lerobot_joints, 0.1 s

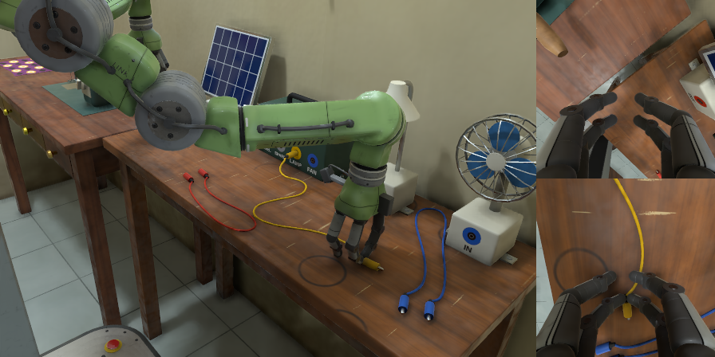R joints 35 -6 41 58 143 115 102, 419 -430 17, -1 3 -100, 100 8 0, 17, tips 19 -20 147, 18 13 147, -18 9 147, -18 -8 146. L joints 23 -27 79 53 136 125 -106, 447 354 135, 6 2 -100, 78 -63 3, 24, tips 18 20 147, 18 -20 147, -18 -20 147, -18 20 146. Torso joints 747. Base. Camera -147 -829 522, 59 66 -47, 76 -66 2
{"right_j1.pos": 35.5, "right_j2.pos": -6.0, "right_j3.pos": 41.2, "right_j4.pos": 57.7, "right_j5.pos": 143.0, "right_j6.pos": 115.5, "right_j7.pos": 101.9, "right_grip.pos": 13, "right_thumb_x.pos": 18.8, "right_thumb_y.pos": -19.8, "right_thumb_z.pos": 147.0, "right_index_x.pos": 18.4, "right_index_y.pos": 12.7, "right_index_z.pos": 146.5, "right_middle_x.pos": -18.4, "right_middle_y.pos": 9.2, "right_middle_z.pos": 146.7, "right_ring_x.pos": -18.4, "right_ring_y.pos": -7.6, "right_ring_z.pos": 145.9, "left_j1.pos": 23.3, "left_j2.pos": -27.2, "left_j3.pos": 78.6, "left_j4.pos": 52.6, "left_j5.pos": 136.1, "left_j6.pos": 125.2, "left_j7.pos": -106.0, "left_grip.pos": 19, "left_thumb_x.pos": 18.4, "left_thumb_y.pos": 19.7, "left_thumb_z.pos": 146.6, "left_index_x.pos": 18.4, "left_index_y.pos": -19.9, "left_index_z.pos": 146.7, "left_middle_x.pos": -18.4, "left_middle_y.pos": -19.9, "left_middle_z.pos": 146.7, "left_ring_x.pos": -18.4, "left_ring_y.pos": 19.8, "left_ring_z.pos": 146.4, "t1.pos": 747.5, "forward.pos": 0.0, "left.pos": 0.0, "turn_left.pos": 0.0}

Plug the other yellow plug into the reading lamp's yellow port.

{"right_j1.pos": 35.5, "right_j2.pos": -6.0, "right_j3.pos": 41.2, "right_j4.pos": 57.7, "right_j5.pos": 143.0, "right_j6.pos": 115.5, "right_j7.pos": 101.8, "right_grip.pos": 13, "right_thumb_x.pos": 18.8, "right_thumb_y.pos": -19.8, "right_thumb_z.pos": 147.0, "right_index_x.pos": 18.4, "right_index_y.pos": 12.7, "right_index_z.pos": 146.6, "right_middle_x.pos": -18.4, "right_middle_y.pos": -2.6, "right_middle_z.pos": 141.6, "right_ring_x.pos": -18.4, "right_ring_y.pos": 3.8, "right_ring_z.pos": 140.4, "left_j1.pos": 23.3, "left_j2.pos": -27.1, "left_j3.pos": 78.6, "left_j4.pos": 52.6, "left_j5.pos": 136.1, "left_j6.pos": 125.2, "left_j7.pos": -106.0, "left_grip.pos": 19, "left_thumb_x.pos": 18.4, "left_thumb_y.pos": 19.6, "left_thumb_z.pos": 146.6, "left_index_x.pos": 18.4, "left_index_y.pos": -20.3, "left_index_z.pos": 147.3, "left_middle_x.pos": -18.4, "left_middle_y.pos": -20.3, "left_middle_z.pos": 147.3, "left_ring_x.pos": -18.4, "left_ring_y.pos": 19.6, "left_ring_z.pos": 147.0, "t1.pos": 747.4, "forward.pos": -0.1, "left.pos": -0.1, "turn_left.pos": 0.0}
